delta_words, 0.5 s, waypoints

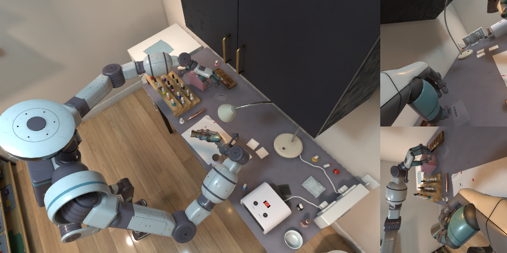R -127 1133 622, -96 -12 25, 10 70 71, 23, tips 21 36 153, 33 79 155, 9 79 155. L -40 1229 1042, 35 93 -15, -85 38 36, 30, tips 21 -33 153, 34 -83 154, 9 -83 154. Base. Camera 1339, -13 85 51, 99 16 0

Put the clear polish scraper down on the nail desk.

R down 2 tipaway 0 close 15t500508499i499495499m500496499 L right 1 close 1t500500500i500500500m500500500 B500500500
